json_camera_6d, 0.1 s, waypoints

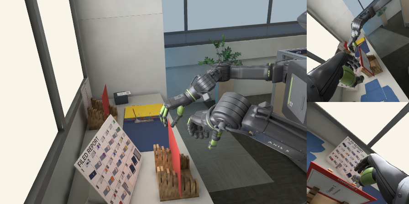R 67 91 984, -22 91 34, -97 -17 -18, 11, tips 15 34 125, 21 60 126, 4 60 125, -13 61 122, -27 63 109. L 162 113 704, 2 80 60, 21 58 -79, 29, tips 15 -25 124, 21 -69 125, 4 -69 125, -12 -70 122, -27 -72 109. Base. Camera 775, -7 -92 -38
{"right": {"position": [0.067, 0.091, 0.984], "rotation": [0.110, 0.370, -0.922, -0.969, -0.168, -0.183], "gripper": 0.011, "thumb": [0.015, 0.034, 0.125], "index": [0.021, 0.060, 0.126], "middle": [0.004, 0.060, 0.125], "ring": [-0.013, 0.061, 0.122], "little": [-0.027, 0.063, 0.109]}, "left": {"position": [0.162, 0.113, 0.704], "rotation": [0.978, -0.136, 0.157, 0.207, 0.581, -0.787], "gripper": 0.029, "thumb": [0.015, -0.025, 0.124], "index": [0.021, -0.069, 0.125], "middle": [0.004, -0.069, 0.125], "ring": [-0.012, -0.070, 0.122], "little": [-0.027, -0.072, 0.109]}, "base": [0.000, 0.000, 0.000]}

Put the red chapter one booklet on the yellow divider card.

{"right": {"position": [0.073, 0.103, 0.994], "rotation": [0.110, 0.371, -0.922, -0.969, -0.168, -0.183], "gripper": 0.011, "thumb": [0.015, 0.034, 0.125], "index": [0.022, 0.060, 0.126], "middle": [0.004, 0.060, 0.125], "ring": [-0.013, 0.061, 0.122], "little": [-0.027, 0.064, 0.109]}, "left": {"position": [0.163, 0.113, 0.703], "rotation": [0.978, -0.136, 0.157, 0.207, 0.581, -0.787], "gripper": 0.029, "thumb": [0.015, -0.024, 0.124], "index": [0.021, -0.068, 0.126], "middle": [0.004, -0.069, 0.125], "ring": [-0.012, -0.070, 0.122], "little": [-0.027, -0.071, 0.109]}, "base": [0.000, 0.000, 0.000]}
